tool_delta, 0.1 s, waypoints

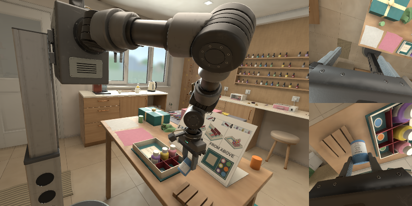R 173 359 508, 6 99 10, -45 -6 89, 44. L -325 -62 1262, 0 100 0, 61 0 -79, 110. Base. Camera 466, 2 22 97, 100 -8 0

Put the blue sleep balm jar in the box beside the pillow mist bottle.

R515513495499483469491 L501500500 B500500500
